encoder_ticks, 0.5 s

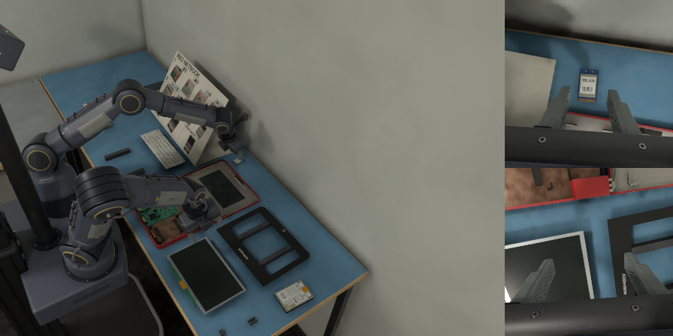R joints 47 11 42 125 -37 36 -68, 391 -267 95, 25 7 -97, 97 -5 25, 84. L joints -26 67 -13 52 -26 53 37, 691 30 58, 36 12 -92, 9 -99 -9, 44. Torso joints 480. Base. Camera -8 -1016 1160, 44 58 -68, 83 -56 5
2586,2169,2531,3469,1624,2457,1270,84,1757,2814,1906,2637,1750,2648,2466,44,480,0,0,2048

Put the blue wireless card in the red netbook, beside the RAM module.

2658,2191,2520,3404,1652,2465,1329,84,1757,2814,1906,2638,1750,2647,2466,44,481,0,0,2048
